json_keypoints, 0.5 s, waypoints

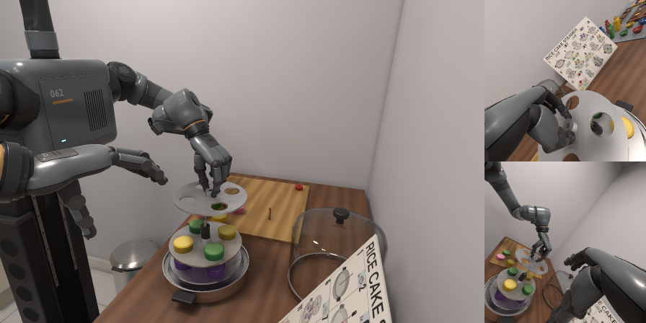R 436 -290 332, 25 44 -86, 44 75 50, 96, tips 17 -13 122, 29 106 123, 6 107 125, -18 107 121. L 483 -13 225, 2 -1 -100, -91 42 -2, 10, tips 15 -27 123, 25 -61 125, 6 -45 63, -14 -43 56. Base. Camera 705 -626 544, -22 91 -35, 97 24 1
{"right": {"points": [405.4, -342.3, 435.4, 410.3, -333.1, 302.5, 460.9, -246.7, 361.0], "thumb": [16.8, -12.7, 121.9], "index": [29.1, 106.0, 123.5], "middle": [5.6, 107.0, 124.6], "ring": [-18.0, 106.8, 121.1]}, "left": {"points": [481.0, -12.1, 345.5, 469.5, -6.8, 225.2, 496.5, -19.2, 225.8], "thumb": [15.4, -27.1, 123.2], "index": [24.8, -61.4, 124.8], "middle": [5.6, -45.2, 63.3], "ring": [-13.6, -42.8, 56.4]}, "base": [0.0, 0.0, 0.000]}

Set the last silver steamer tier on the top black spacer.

{"right": {"points": [405.1, -342.2, 435.5, 410.0, -332.9, 302.7, 460.6, -246.5, 361.2]}, "left": {"points": [475.1, -42.7, 322.7, 468.7, -39.9, 202.4, 487.0, -47.9, 202.9], "thumb": [19.9, -43.1, 118.9], "index": [23.8, -46.0, 119.2], "middle": [5.6, -45.2, 63.2], "ring": [-13.2, -41.4, 57.6]}, "base": [0.1, 0.0, 0.000]}
